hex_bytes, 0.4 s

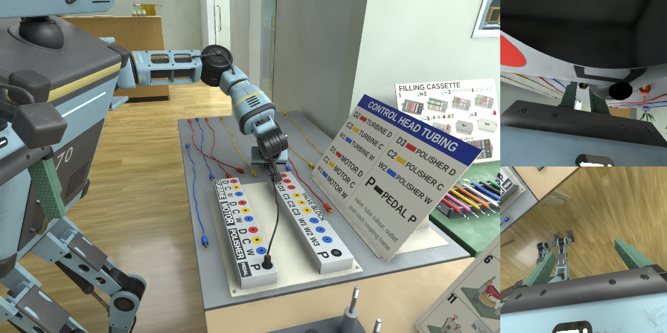R -228 214 241, 0 100 0, -8 0 -100, 110. L 60 509 978, -2 70 71, -100 0 -3, 23. Base. Camera 525, 0 47 88, 100 -1 0

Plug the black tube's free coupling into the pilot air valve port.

8008008008008008000008067F980A8078107FBFF3800800800
